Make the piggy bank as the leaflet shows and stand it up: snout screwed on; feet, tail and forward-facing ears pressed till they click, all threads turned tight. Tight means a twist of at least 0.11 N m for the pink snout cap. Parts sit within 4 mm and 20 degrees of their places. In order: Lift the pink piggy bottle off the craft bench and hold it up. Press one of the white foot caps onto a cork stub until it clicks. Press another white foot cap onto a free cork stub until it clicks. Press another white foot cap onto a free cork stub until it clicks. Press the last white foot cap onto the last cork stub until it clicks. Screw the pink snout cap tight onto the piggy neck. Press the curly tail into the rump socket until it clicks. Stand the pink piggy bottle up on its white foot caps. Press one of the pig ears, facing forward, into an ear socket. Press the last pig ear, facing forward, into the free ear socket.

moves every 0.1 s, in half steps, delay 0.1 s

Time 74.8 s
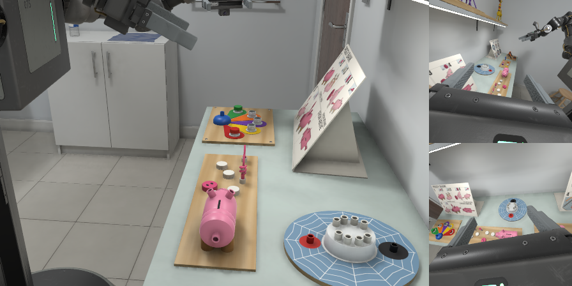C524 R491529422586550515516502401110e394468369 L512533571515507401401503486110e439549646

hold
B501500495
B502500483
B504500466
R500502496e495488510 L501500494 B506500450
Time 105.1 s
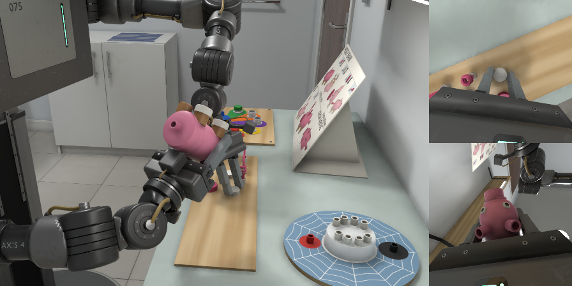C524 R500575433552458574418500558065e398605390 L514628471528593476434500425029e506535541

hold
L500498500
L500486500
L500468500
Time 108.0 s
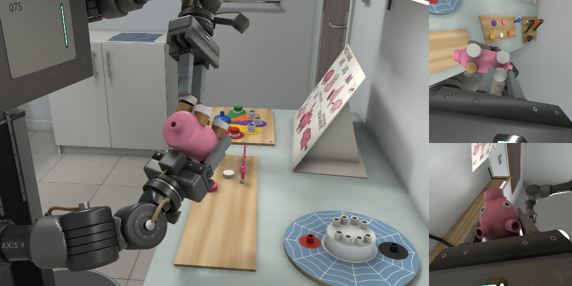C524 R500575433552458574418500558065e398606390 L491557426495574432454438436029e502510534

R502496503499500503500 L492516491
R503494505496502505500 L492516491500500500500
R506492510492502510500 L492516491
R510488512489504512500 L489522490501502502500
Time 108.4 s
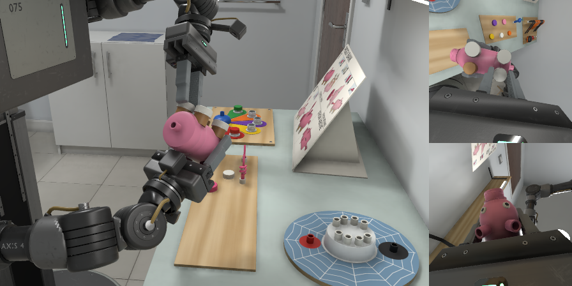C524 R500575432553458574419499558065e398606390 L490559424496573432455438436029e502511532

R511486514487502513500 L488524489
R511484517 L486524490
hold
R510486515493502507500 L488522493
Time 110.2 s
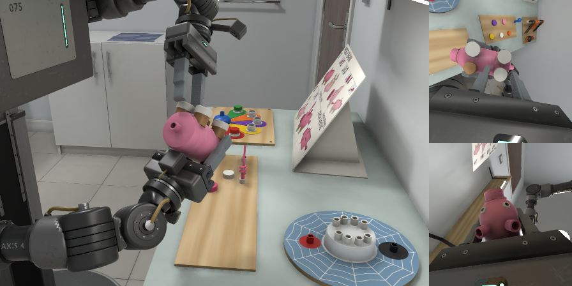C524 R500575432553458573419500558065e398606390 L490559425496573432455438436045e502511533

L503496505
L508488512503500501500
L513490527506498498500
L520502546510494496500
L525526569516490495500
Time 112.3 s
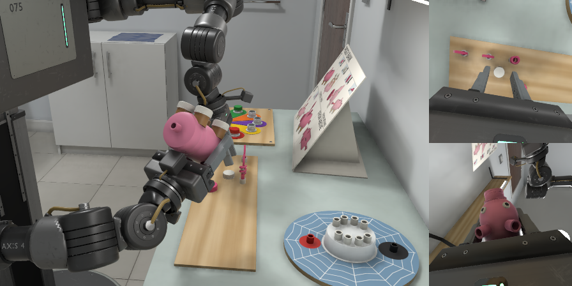C524 R500575432553458573419500558065e398606390 L512618493532595494482500402045e507524547

hold
hold
hold
L499516498
L499532498
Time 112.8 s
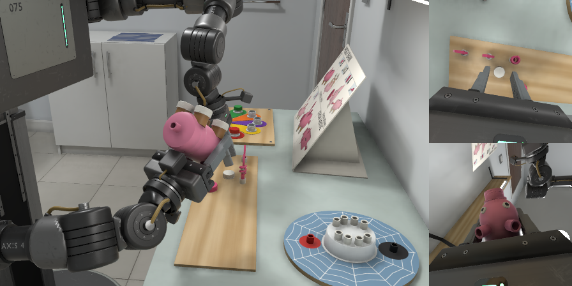C524 R500575433553458573419500558065e398606390 L512618493532595494482500402045e507524547

L500544500
L500544500
L500530500
L498514501500502500460
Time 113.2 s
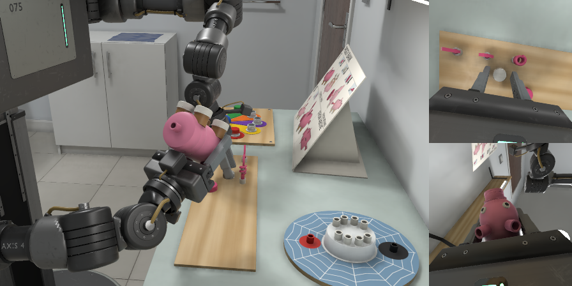C524 R500575432553458573419500558065e398606390 L512627492532595494482500402045e507530546

L500504500500500500460
L500500500500500500460
L500500500500500500460
L500500500500500500470
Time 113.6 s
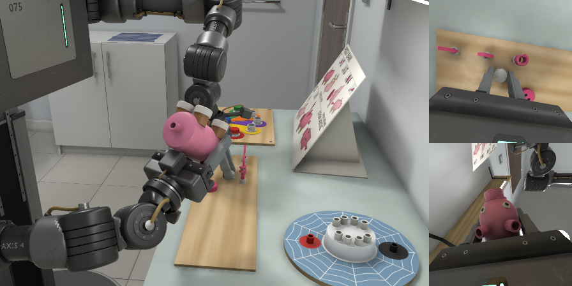C524 R500575432553458573419500558065e398606390 L512628492532595494482500402030e507532546

hold
L500496500
L499484498
L498468497
L495448484495504503500
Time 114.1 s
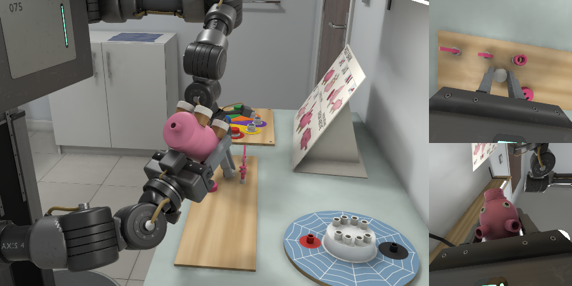C524 R500575432553458573419500558065e398606390 L512626492532595494482500402029e507531546

L491430468492508505500e499448510
L487420442484512508500e498448508
L481420422477516512500e497460507
L476416406474520514500e497466507
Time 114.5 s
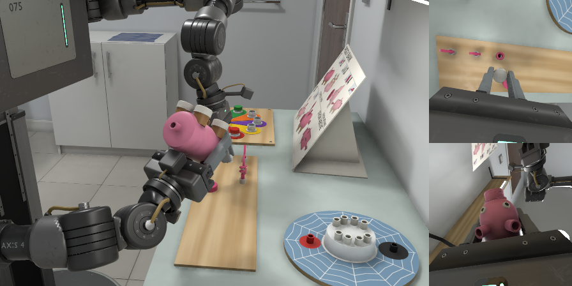C524 R500575433553458574419500558065e398606390 L510612483527595484476491403029e507522547

L476410399470522517500e497470507
L476404399467524516500e497474507
L476402404469522515500
L481396408468522513500
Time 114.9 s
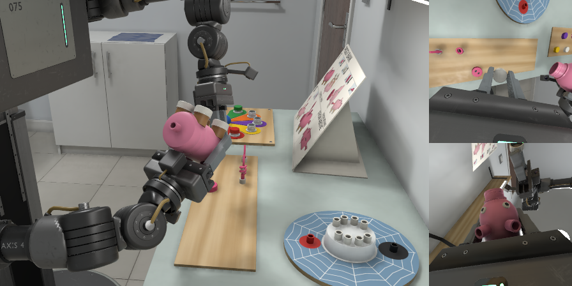C524 R500575432553458573419500558065e398606390 L504592462512591461463468413029e506515548

L483396414468522513500
L486402421470520512500
L484414427471516511500
L484446441478512507500
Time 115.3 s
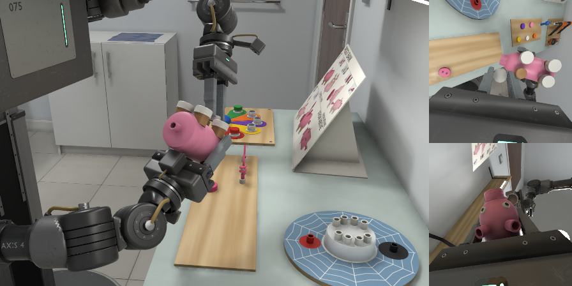C524 R500575433553458573419500558065e398606390 L501571445496581442455446429029e505511547

L485476455486508504500
L490494473492504503500
L492502488
hold
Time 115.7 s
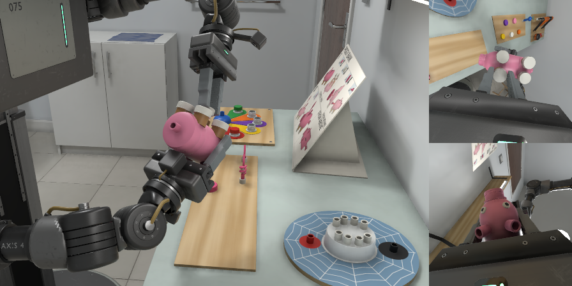C524 R500575432553458573419500558065e398606390 L498566436491575435453439436029e505512544

hold
hold
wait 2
L502504499
L502508496498500501500
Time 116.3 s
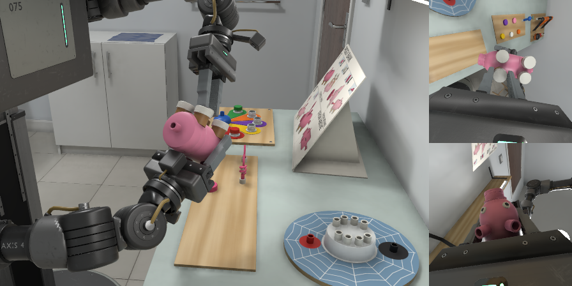C524 R500575432553458573419500558065e398606390 L498566436491575435454439436029e505513544

L500508496
L499506498498498501500
L497508495
L494512494
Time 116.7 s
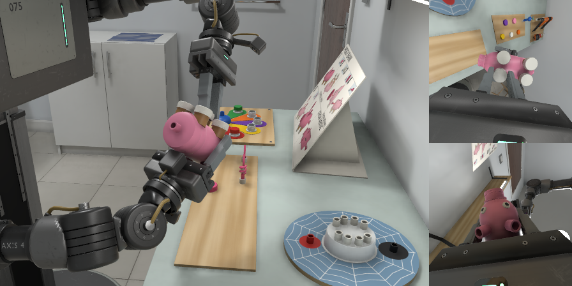C524 R500575432553458573419500558065e398606390 L498568435491574434454438436029e506514544

R501496502 L492514491
R503492505 L491516489e498502489
R505488508501502502500 L494514490
R505484511502502503500 L489516490
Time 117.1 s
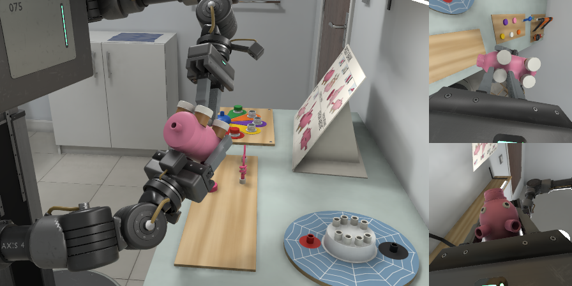C524 R500575432553458573419499558065e398606390 L497570434491574433455438436029e505516542

R507480515 L488520489501502502500
R510480515 L488522489
R510480515
R507482515 L489520490
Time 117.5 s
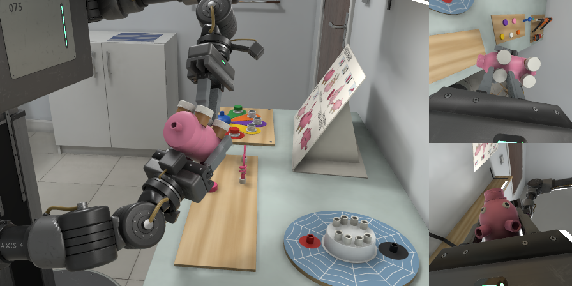C524 R500575432554458573419498559065e398606390 L498570434491574433455437436029e505515542

R503486512501500497500 L491512496
R501492509 L496506500502502499500
R500496504501498497500 L498502501
R498500501499498498500 L499498503
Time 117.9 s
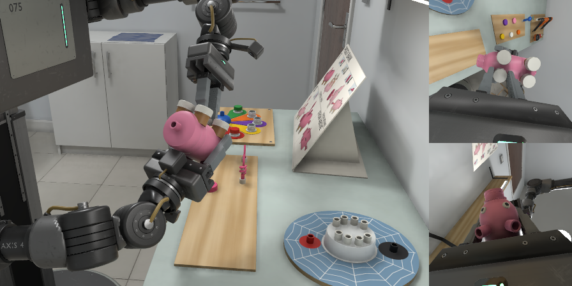C524 R500575433554458573419499559065e398606390 L497570434491574434454438437029e505515542

L501498502
R497502499
hold
hold
L501498502500500500516
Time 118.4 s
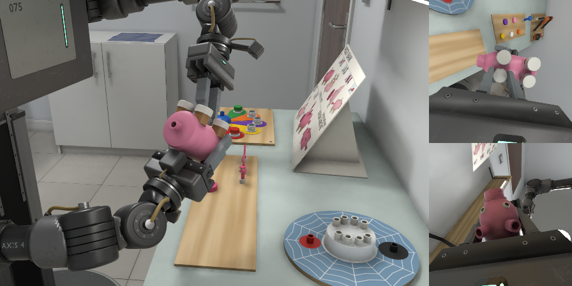C524 R500575433553458573419499558065e398606390 L497570434491574434454438437029e505515542

hold
hold
hold
hold
hold
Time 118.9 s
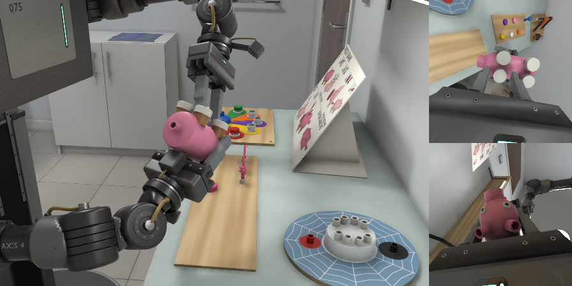C524 R500575433553458574418500558065e398606390 L497569434491574434454438437045e505515542

L502496506
L506488513501498502500
L512486526505490508509
L514492541512476519500
L516508554521460529500
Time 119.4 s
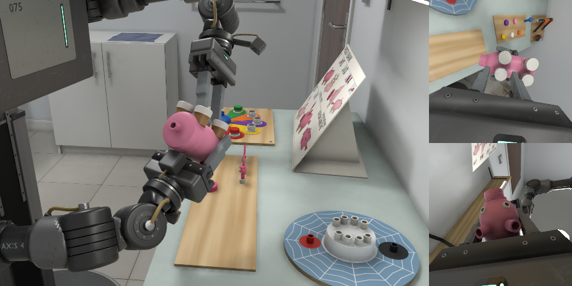C524 R500575432553458574418500558065e398606390 L499568437491575435458438434048e505514545

L510530565527444539500
L508548573533428545500
L509556577535420544500
L509556582536416541500e502506511
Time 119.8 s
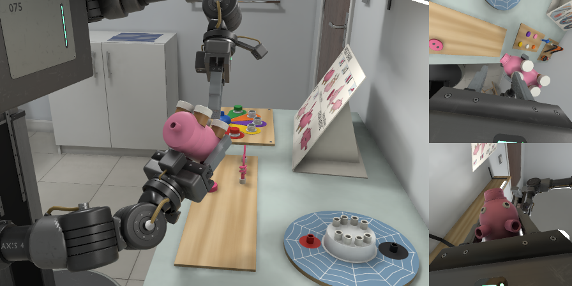C524 R500575433553458574419500558065e398606390 L501573450493584446504447416054e506514549

L509554582536414538500
L507556578536410534500e499494503
L502560570534408528500e497488492
L497564554535406521500e496486474
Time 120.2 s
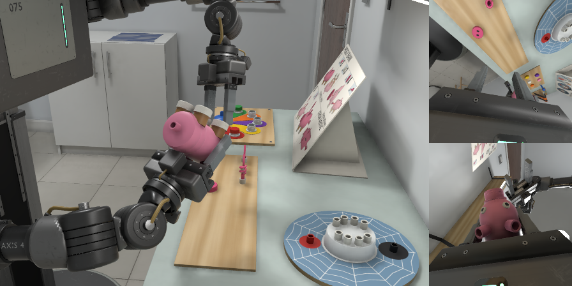C524 R500575433553458574419500558065e398606390 L504587469496595469573482434054e506514551

L490572537534406516500e492490450
L486582523531408511500e492508439
L481590512528416506500e491526430
L484592508521432503500e492542439
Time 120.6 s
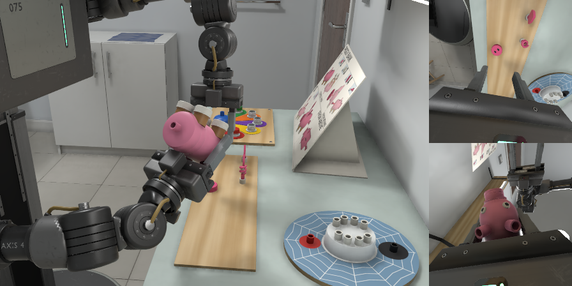C524 R500575433553458574419500558065e398606390 L502600476499599488599499485054e505514543

L489580505514454500500e495548458
L492560503509474499500e498540475
L497530502
L500508500500498500500
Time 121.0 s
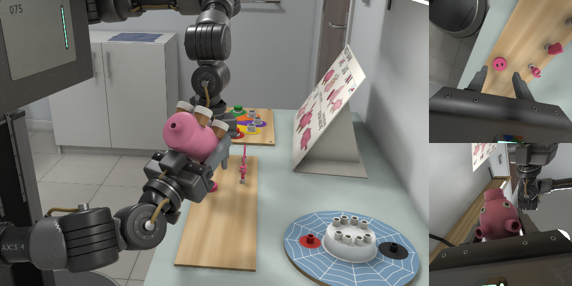C524 R500575432553458574419499558065e398607390 L499617477500600500597500522054e504523533

hold
hold
hold
R501500502495504492500 L497516499500498500500
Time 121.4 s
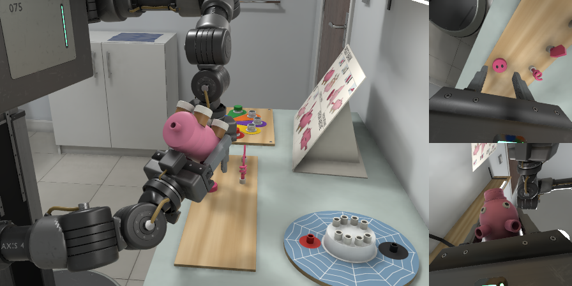C524 R500575433553458574419500558065e398606390 L499619477500600500597500523054e504524532

R499504503485510481500 L496532500
R499508506470518464500 L497544502499498498500
R500510507459526450500 L498544501
R499514510447532436500 L497532499
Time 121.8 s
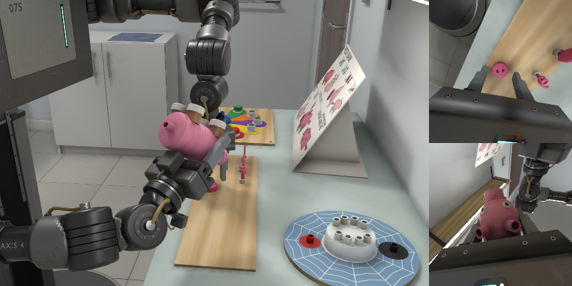C524 R500576433552459575427524564065e398605388 L499626477500600500597500525054e504529532

R499516510439536427500 L499518498500500500460
R496516509437538419500 L500506500500500500460
R498516508437536419500 L500500500500500500460
R499518510437534419500 L500498500500500500460
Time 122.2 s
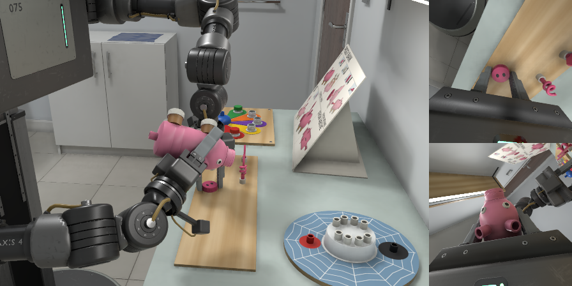C524 R500580435551465578472579554065e397601382 L499629477500600500597500525037e504532531

R499516510438532418500
R498518511437530417500
R499518510437528417500
R499516510439526416500 L498500501
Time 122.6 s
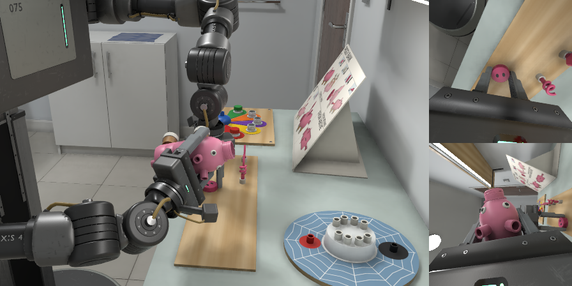C524 R500583437550471581535593511065e397596376 L499629477500600500597500525037e504532531

R499516510438526414500 L498498501
R499518510440524413500 L500486500
R496518509440522413500 L501466502
R498516508442520416500 L499440503497496499500
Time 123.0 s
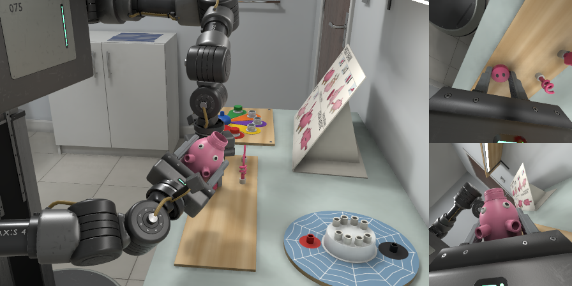C524 R500587440549477584580549467065e399590371 L499627477500600500597500525037e504531531

R498514508446518418500 L498416504493494500500e506440532
R498512508455512434500 L494398506488490500500e506430543
R498508508467508452500 L493390507486486500500e503428550
R499502503480506472500 L495382503483484499500e497410554
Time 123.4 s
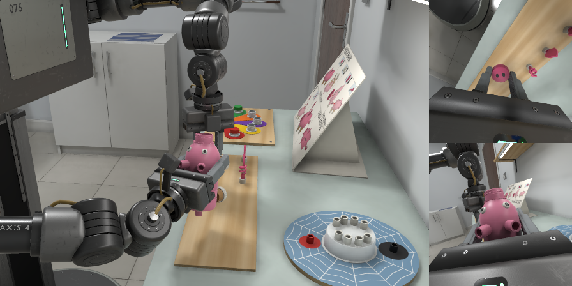C524 R499590441548482586586488450065e401585368 L498608478501600493595501530037e505520537

R498504501492502488500 L492382495482482502500e490412547
R500500500498500497500 L491394470481482503500e487436525
R500500500 L492410439481482503500e487458499
L493428407481482503500e485474462
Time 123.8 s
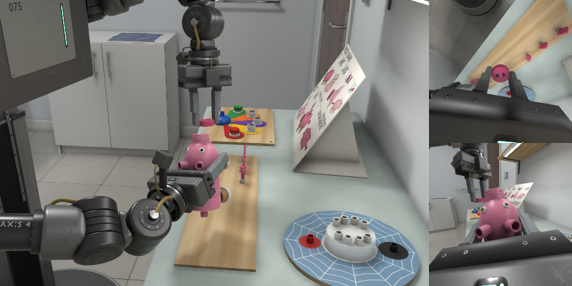C524 R499591442547483586583477450065e402583367 L496585474502598480590506542037e504504547

L492444387481482503500e484484441
L492460384482484502500e486502433
L494472394482488502500
L496490419487490501500
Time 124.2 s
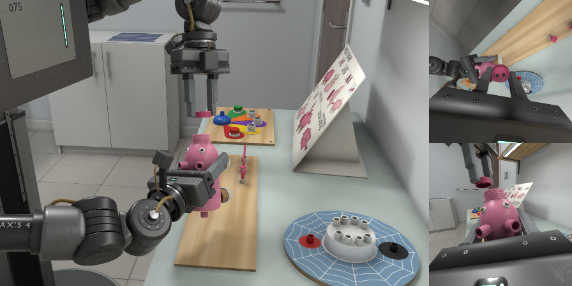C524 R499591441548483586583477450065e402583367 L494573449503594467584515552037e499501533

L499506446491494501500
L501512471
L501508490
hold
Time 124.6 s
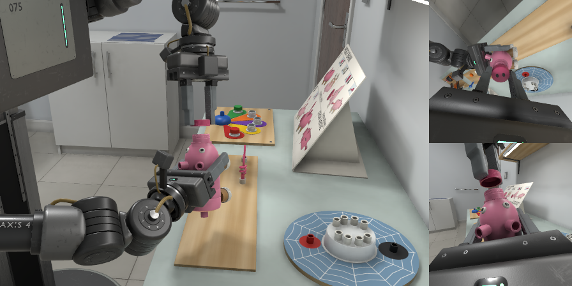C524 R499591441548483586583477450065e402583367 L494575441504593463582518554037e498503527

hold
hold
L500500500
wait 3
L502506499500498500500
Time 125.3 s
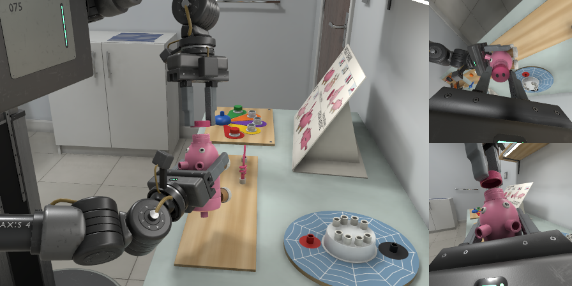C524 R499591441547483586583477450065e402583367 L494575441504593463582518554037e498503527

L502514496
L502518492
L502520492502502499500
L500516493502508496500
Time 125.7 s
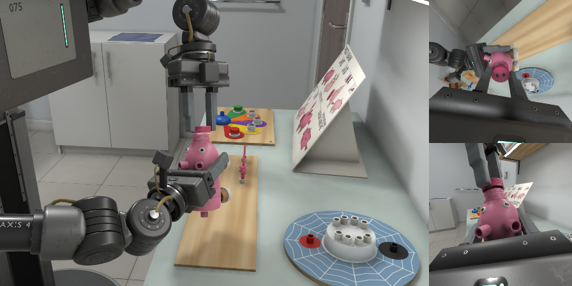C524 R499591441548483586583477450065e402583367 L495578440504593463582518554037e499505526

L500512496502520492500
R498498501501500497500 L499506498501542483500
L500504500503562475500
L500502500504580469500e492474498
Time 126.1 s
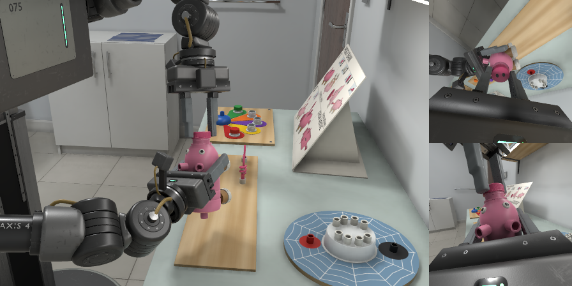C524 R499591441548483586583477449065e402584367 L495580439505593464593509535037e498505525

L500502500503592465500
L500502500504600462500
L500502500506600461500
L500502500506600461500e486472492
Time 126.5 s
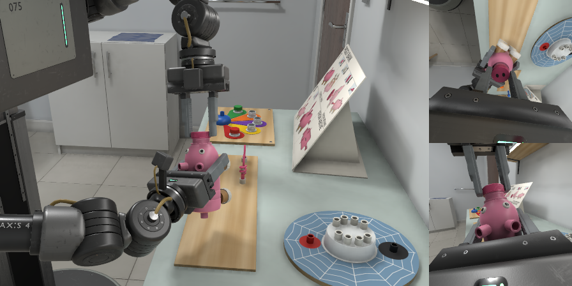C524 R499591441548483586583477449065e402583367 L495580439505593464594484470037e496500524

L500504500504600462500
R499496503 L500502500504600462500e484470494
L500502500506600461500
L500502500505602459500
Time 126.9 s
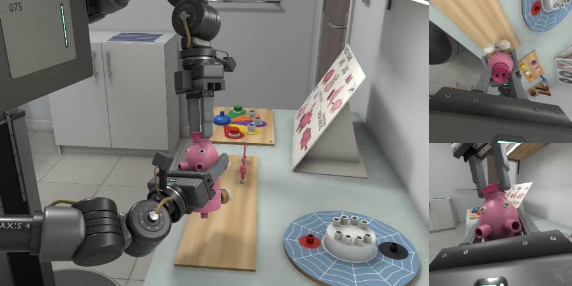C524 R499591441548483586583477449065e402584367 L495580439504593464543466417037e493494523

L500504500505602459500
L500504500504600462500e482472490
L500502500504600462500
L500502500506602461500
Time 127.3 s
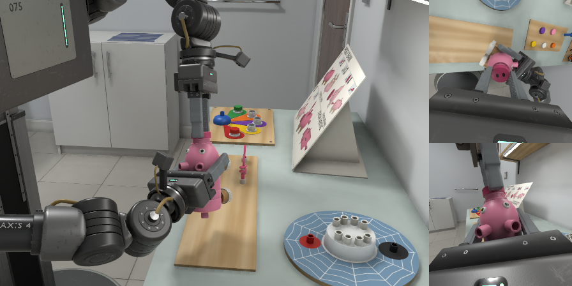C524 R499591441548483586583477449065e402583367 L495580439504593464457469415037e489487521

L497504499506600461500
L500504500504602462500
L500504500504602462500e490490495
L500502500504602462500e497498499
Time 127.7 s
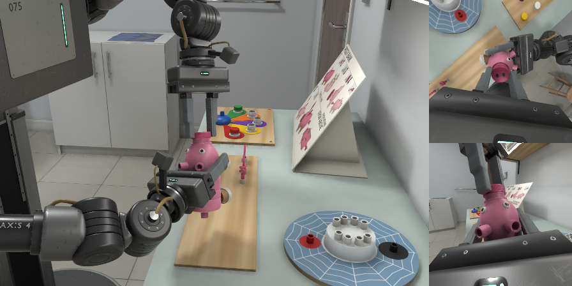C524 R499591441548483586583477449065e402584367 L495580439504593464410488459037e486483519

L500502500504600462500e499500498
L500504500504600462500e503504501
L500504500504600462500e503504501
L500504500504602462500e503504501
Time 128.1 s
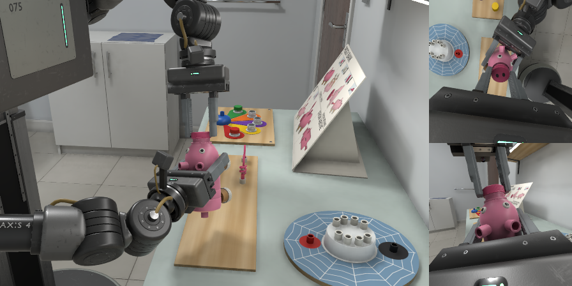C524 R499591441548483586583477449065e402584367 L495580439505593464406516529037e485483519

L500502500504600462500e503504501
L500502500504600462500e502502499
L500502500504600462500e503504501
L500504500503590465500
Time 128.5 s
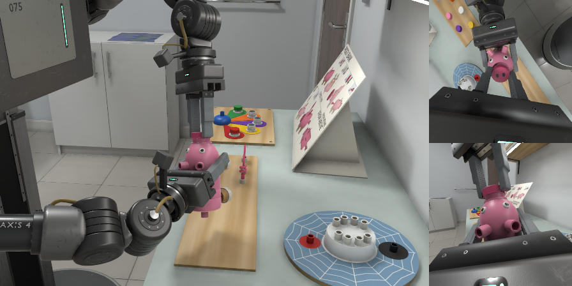C524 R499591441548483586583477449065e402584367 L495580439505593464457534583037e485483519

L500504500503576472500
L502502499503554479500
L500502500501534487500
L500502500500518493500
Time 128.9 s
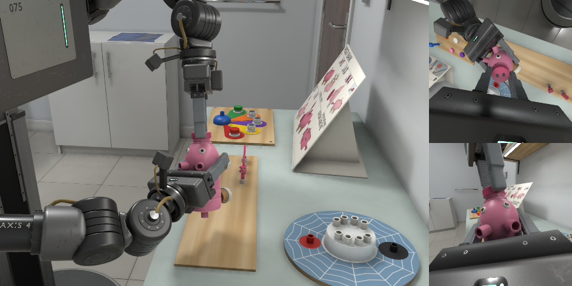C524 R499591441548483586583477449065e402584367 L495580439505593464507535593037e483481518

hold
hold
L502502499500500500513
hold
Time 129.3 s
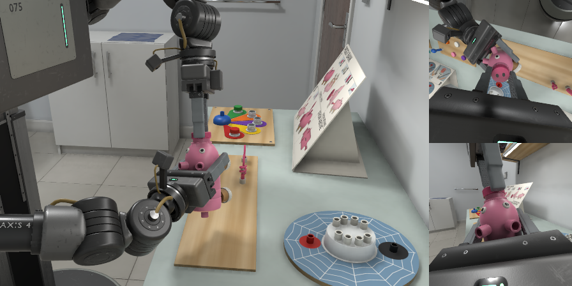C524 R499591441548483586583477449065e402584367 L495580439505593464513535593037e483481518

hold
hold
L498500501498496501500
L498500501499486506500
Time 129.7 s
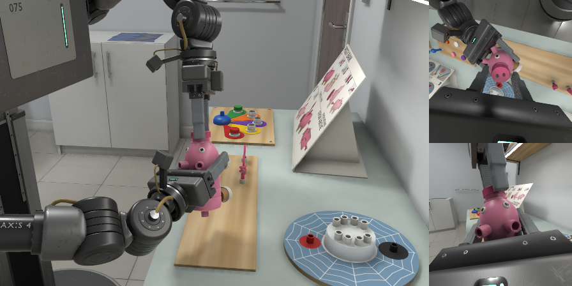C524 R499590441547482586583476450065e402584367 L495580439505593464512535593050e483481518

L498500501499470513500
L500500500498444523500
L501500502496420531500
L500498500495404537500
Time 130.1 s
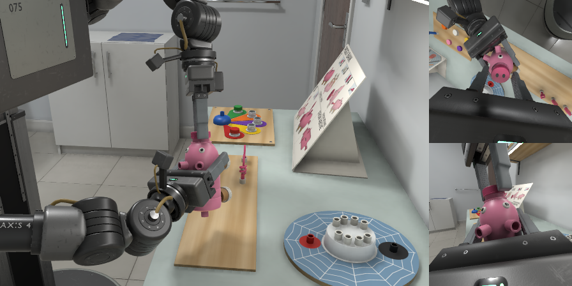C524 R499590441547483586583476450065e402584367 L495580439504593464480536591050e485483519

L498498501494400539500
L498498501494398539500
L500500500494398539500
L500500500496396538500
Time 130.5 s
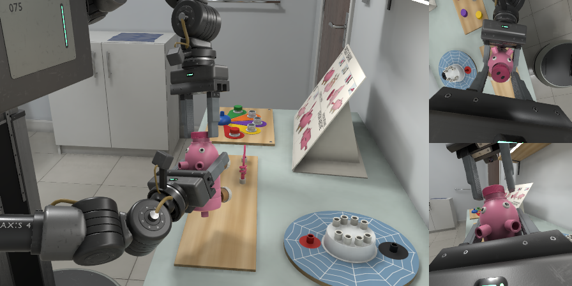C524 R499591441547483586583476450065e402584367 L495580439504593464417524550050e490488522

L500500500496396538500
L498498501494398539500e515526505
L498500501494398539500
L500500500494398539500
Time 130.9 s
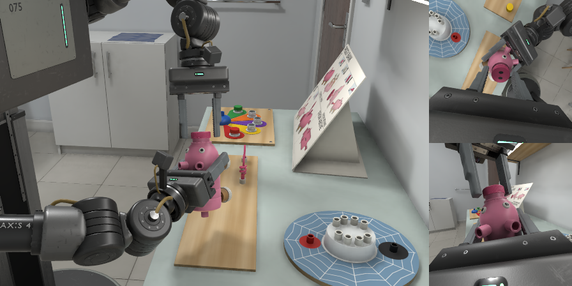C524 R499590441547483586583476450065e402584367 L495580439505593464402497478050e493494523

L500500500494398539500
L500498500494398539500e510522505
L500498500495398541500
L500498500494400539500
